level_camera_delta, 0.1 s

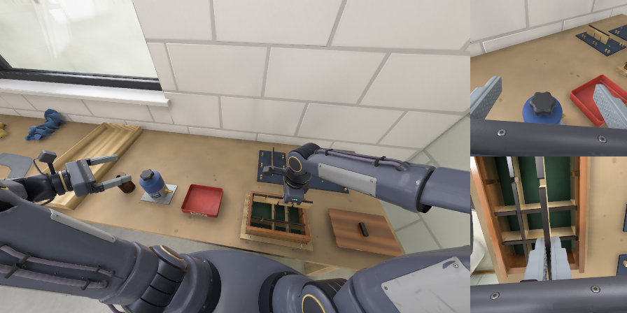R 184 526 272, 1 100 0, 16 0 99, 5. L -392 419 334, 65 36 67, 70 3 -71, 110. Base. Camera 672, 0 74 68, 100 0 0

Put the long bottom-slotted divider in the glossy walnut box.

R496509498500500501495 L500500500500500500500 B500500500
